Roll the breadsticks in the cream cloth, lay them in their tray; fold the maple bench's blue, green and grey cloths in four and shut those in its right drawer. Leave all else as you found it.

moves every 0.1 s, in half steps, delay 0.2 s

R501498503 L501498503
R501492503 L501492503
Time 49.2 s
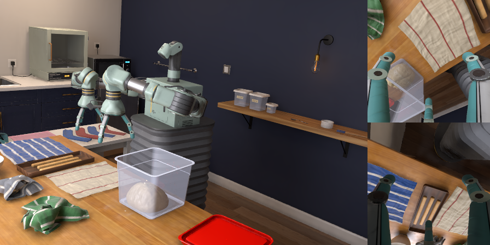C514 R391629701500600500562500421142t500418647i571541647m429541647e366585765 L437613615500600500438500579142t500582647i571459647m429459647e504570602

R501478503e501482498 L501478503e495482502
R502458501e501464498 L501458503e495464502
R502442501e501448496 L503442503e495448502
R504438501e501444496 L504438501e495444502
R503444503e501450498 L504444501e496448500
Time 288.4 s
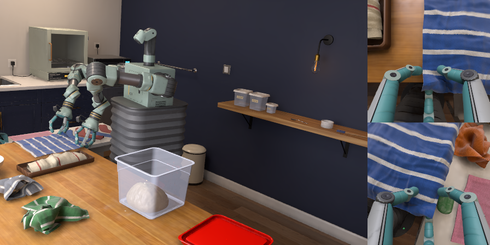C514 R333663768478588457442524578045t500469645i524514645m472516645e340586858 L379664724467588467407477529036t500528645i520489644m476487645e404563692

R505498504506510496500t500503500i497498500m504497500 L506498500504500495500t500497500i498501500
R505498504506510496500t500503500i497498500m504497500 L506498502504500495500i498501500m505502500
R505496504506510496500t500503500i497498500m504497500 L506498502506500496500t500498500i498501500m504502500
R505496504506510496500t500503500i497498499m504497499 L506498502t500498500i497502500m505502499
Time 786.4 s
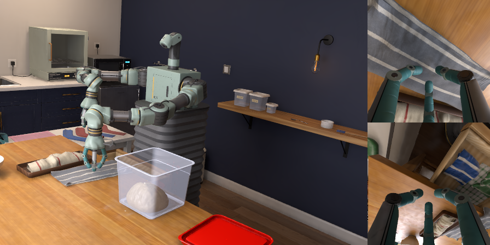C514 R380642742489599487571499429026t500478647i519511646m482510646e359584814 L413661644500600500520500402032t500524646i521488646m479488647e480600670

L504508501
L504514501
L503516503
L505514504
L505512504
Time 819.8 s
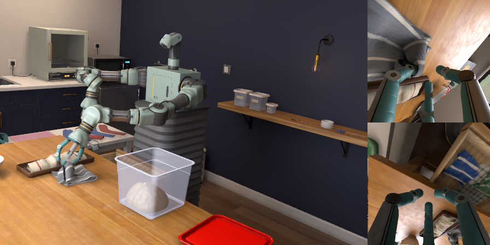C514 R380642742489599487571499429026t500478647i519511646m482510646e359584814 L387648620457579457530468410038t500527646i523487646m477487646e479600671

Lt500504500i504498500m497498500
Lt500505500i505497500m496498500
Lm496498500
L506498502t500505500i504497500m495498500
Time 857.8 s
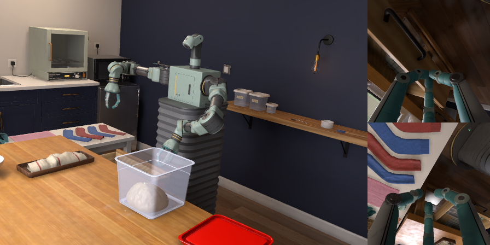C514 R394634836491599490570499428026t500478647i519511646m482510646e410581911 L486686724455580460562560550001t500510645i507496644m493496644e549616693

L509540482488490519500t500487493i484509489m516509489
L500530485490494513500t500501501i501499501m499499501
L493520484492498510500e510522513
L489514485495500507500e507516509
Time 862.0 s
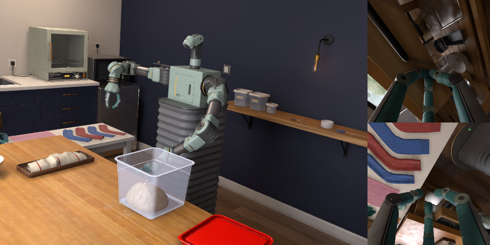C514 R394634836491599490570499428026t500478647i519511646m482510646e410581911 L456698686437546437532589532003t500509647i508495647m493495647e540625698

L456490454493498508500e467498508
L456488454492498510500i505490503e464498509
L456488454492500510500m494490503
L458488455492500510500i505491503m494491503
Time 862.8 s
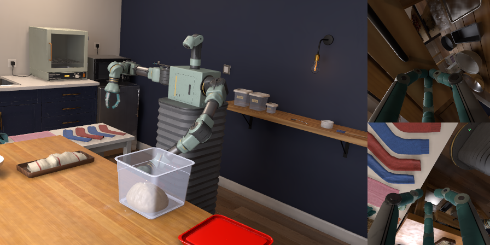C514 R394634836491599490570499428026t500478647i519511646m482510646e410581911 L444698675434537434526593527004t500509647i508494647m492494647e532627701

L467488463493498506500i505492503m495491503e478512517
L471488465493498506500
L474488468m495492503
L477488471494500504500m495492504
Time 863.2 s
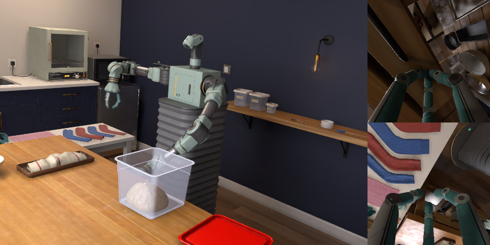C514 R394634836491599490570499428026t500478647i519511646m482510646e410581911 L440698671434534433524594524004t500509647i508495647m491494646e530629704

L482488476
L487488480497500503500
hold
hold
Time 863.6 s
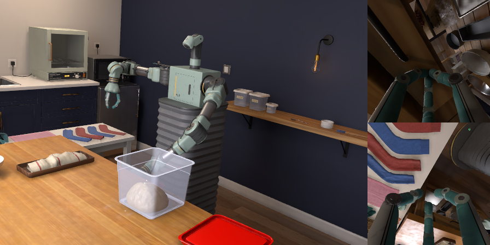C514 R394634836491599490570499428026t500478647i519511646m482510646e410581911 L438698668433532433523595523003t500509647i509495647m492495647e528630705

hold
L489488485i505492504
L486488481m495492504
L484488481
L483488478
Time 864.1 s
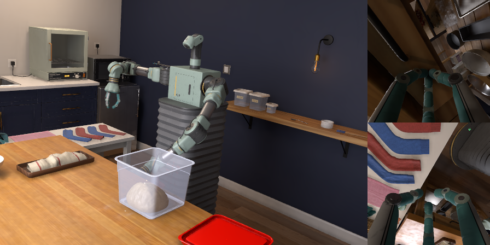C514 R394634836491599490570499428026t500478647i519511646m482510646e410581911 L437698668433532433523595523003t500509647i508495647m492495647e527630705

L483488478i505493503
L483488478m494493503
L483488478
L483488478i504493503
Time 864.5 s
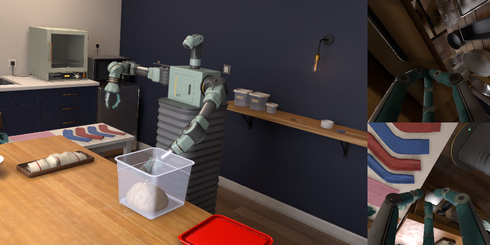C514 R394634836491599490570499428026t500478647i519511646m482510646e410581911 L435698666433532433523595523003t500509647i508495647m492495647e525630706

L483488478
L485488479
L488488482
hold
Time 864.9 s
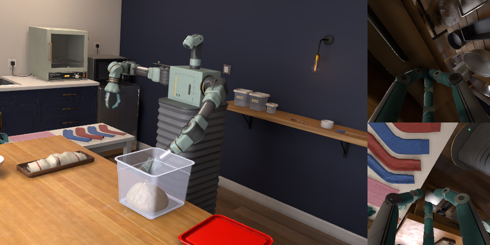C514 R394634836491599490570499428026t500478647i519511646m482510646e410581911 L434698664433532433522595523003t500509647i508495647m492495647e524630707

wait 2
L491488486
L489488485
L488488482m495492503
L486490481i505492503
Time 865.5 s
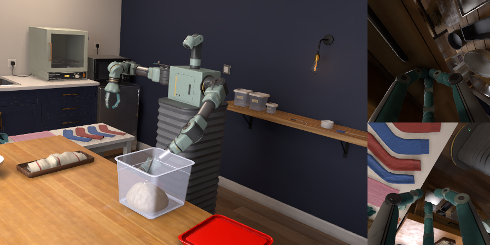C514 R394634836491599490570499428026t500478647i519511646m482510646e410581911 L433698664433532433522595523003t500509647i508496647m491496646e523630707

L487490480
Lm496491504
Li505491504
hold
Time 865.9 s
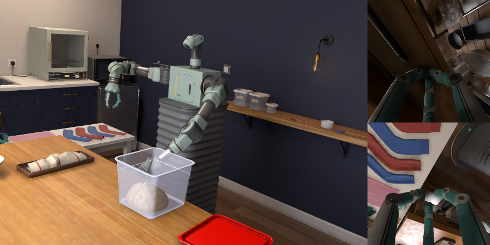C514 R394634836491599489570499428026t500478647i519511646m482510646e410581911 L433697664433532433522595522003t500509647i508496646m491496646e523630708

Li505490504m496490505
hold
Rt500498500i502501500m497502500 L491490486t500501500i505489504m495489505
L495490491e492492499
Rt500496500i504502500m496503500 L504488500t500501500i505489504m493489505e500490494
Rm497502500 L513488510m493489505
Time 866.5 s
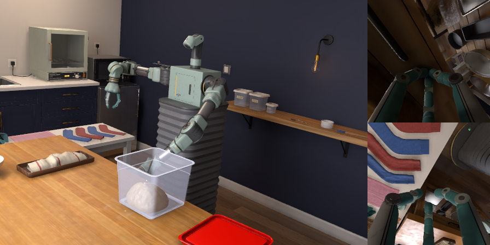C514 R394634836491599490570499428030t500477647i520511646m480511646e410581910 L433698664433532433522595523003t500510647i509495646m492496646e523630708

Rt500496500i504502500m496502500 L522486520t500501500i506490504m492489504
L532486528500500500500i506493503
Rt500496500i504502500m496502500 L538490534t500501500i502500500m496497501
L540492535t500501500i498507497m502506497
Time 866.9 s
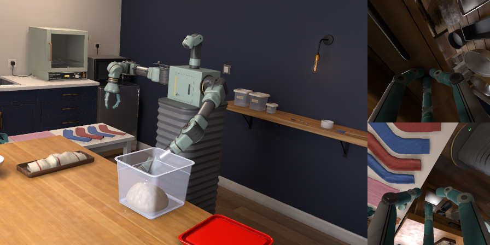C514 R393635835492599490570499428039t500472647i524513646m476514646e410581911 L435696666433531433522595522018t500511647i514485650m486486650e526629705

Rt500496500i504502500m497502500 L537494532501500498500t500504500i499507497m502507496e527498487
L533494530e522496487
Rt500496500i504502500m496502500 L531492530503500497500t500505500i503500499m498501499
L530488527503500497500t500504500
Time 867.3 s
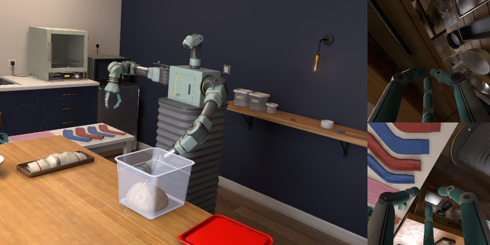C514 R394634836491599490570499428047t500468647i528516646m473516647e410581911 L441696671433532433523595523014t500514647i513492647m487492647e531628703

Rt500496500i504502500m496502500 L531486525503500497500t500506500i505497500m495498500
L529482524504500495500t500504500
Rt500496500i503502500m497502500 L529482524506500496500t500505500i505497500m495497500
Ri502502500 L529480524507500494500
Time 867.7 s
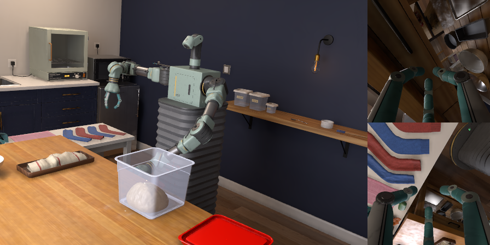C514 R394634836491599490570499428056t500464647i532518646m469518647e410581911 L445694676434535434525594525024t500520647i517490647m483490647e536627701

Rt500496500i503503500m496502500 L529480524507500494500t500506500i505497500m495497500e519482486
Ri503502500 L527478524507500494500e517480485
Rt500496500i504502500m496502500 L527478524507500494500t500506500i505497500m495497500e514480486
Rm497502500 L528478522507500494500m496498500
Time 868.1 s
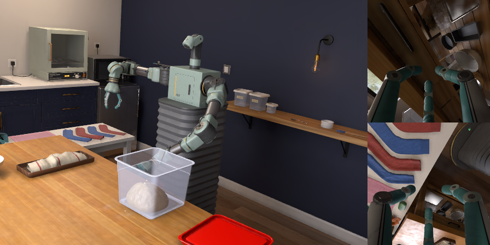C514 R394634836491599490570499428064t500460647i535520647m465520647e410581911 L449691680435540435528592528036t500526647i522487647m478487647e540625698

Rt500496500i504502500m496502500 L528476522507500492500t500505500i505497500m494497500
Rt500497500m497502500 L526474521507500492500
Rt500496500i503502500m497502500 L525474523507500494500t500505500i505497500m495497500
L526474521507500494500t500504500
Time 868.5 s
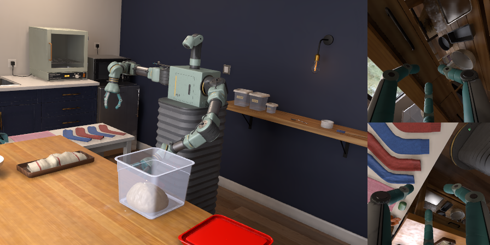C514 R394634836491599490570499428073t500456647i538522646m461522647e410581911 L453688684437545437532589532048t500532647i527484647m472484647e543622696

Rt500497500i503502500m497502500 L528472522507500492500t500505500i505497500m495497500
L529468520508500490500t500504500m497498500
Rt500497500i503502500m497502500 L529464520508500490500t500505500i505497500m495497500e513468484
Ri502501500 L529462520510500491500i503498500
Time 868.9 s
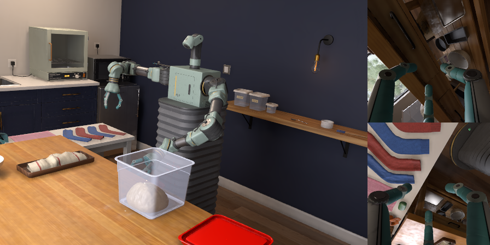C514 R394634836491599490570499428079t500452647i541524646m459524647e410581911 L458684687439550439535586536059t500537647i532481647m467481647e547619694

Rt500497500i503501500m497501500 L531460521510500491500t500505500i505498500m495497500
Ri502501500m498501500 L531458519511500489500
Rt500497500i503502500m497502500 L531456521511500489500t500506500i505497500m495497500
Rm498501500 L529454518511500489500t500504500m497498500
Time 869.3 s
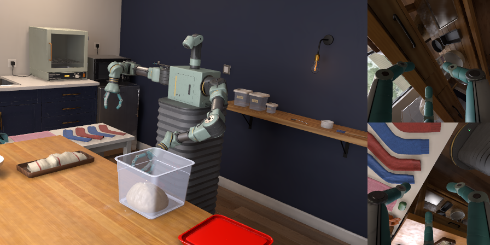C514 R394634836491599490570499428085t500449647i544525646m456525647e410581911 L462679691442557442540582540070t500543647i537479647m463479647e550614691

Rt500497500i503502500m498502500 L529456518511500489500t500505500i505497500m495497500
Ri502501500 L530456516511500489500m497498500e509460488
Rt500497500i503501500m497502500 L528456517511500489500t500505500i505497500m495497500
Ri502501500 L526456515511500489500
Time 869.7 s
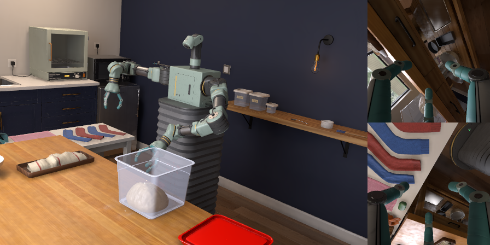C514 R394634836491599490570499428091t500446647i547527647m454527647e410581911 L466672694445564445545577545081t500548647i542476647m458476647e553608689

Rt500497500i503502500m497501500 L526460515509500488500t500506500i505497500m495497500
L525462514508500490500t500504500i503498500
Rt500497500i502502500m497501500 L523466513507500492500t500505500i504497500m495497500
Ri502501500m498501500 L519470512507500492500
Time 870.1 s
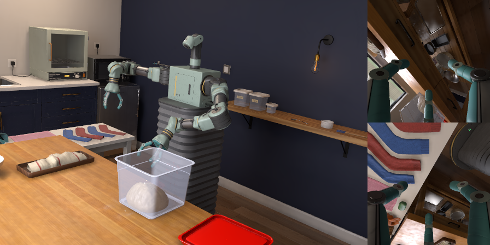C514 R394634836491599490570499428098t500443647i549529647m451528647e410581911 L470666696449570449549572549092t500554647i547473647m453473647e554602688

Rt500497500i503501500m497502500 L518472509507500494500t500505500i505497500m496497500
Ri502501500 L514478508
L511482504503500497500
hold
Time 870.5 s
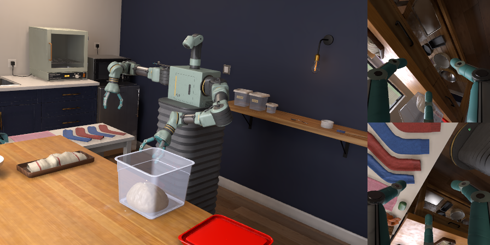C514 R394634836491599490570499428104t500440647i552530647m448530647e410581911 L473662698452573452552568552103t500559647i551470647m449470647e556598687

hold
hold
hold
hold
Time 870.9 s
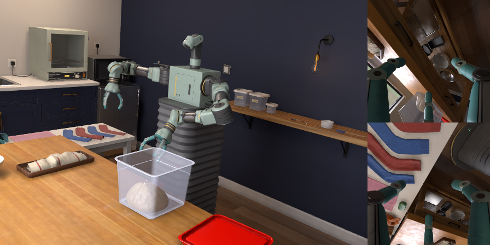C514 R394634836491599490570499428104t500440647i552530647m448530647e410581911 L474661698452574453552567552104t500560647i552470647m448470647e556597687

hold
hold
hold
hold
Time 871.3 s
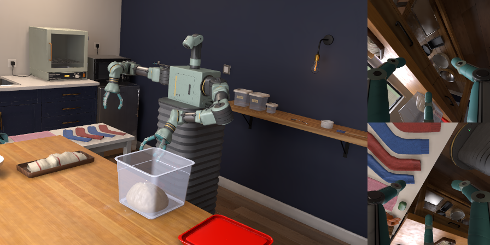C514 R394634835491599490570499428104t500440647i552530647m448530647e410581911 L474661698452574452552567552104t500560647i552470647m448470647e556597687

hold
hold
hold
hold
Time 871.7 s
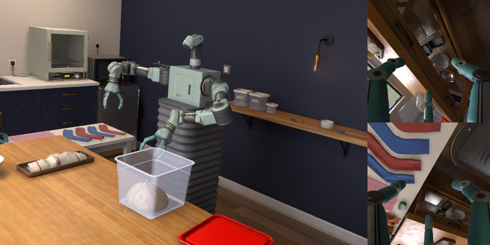C514 R394634835491599490570499428104t500440647i552530647m448530647e410581911 L474661698452574452552567552104t500560647i552470647m448470647e556597687

done
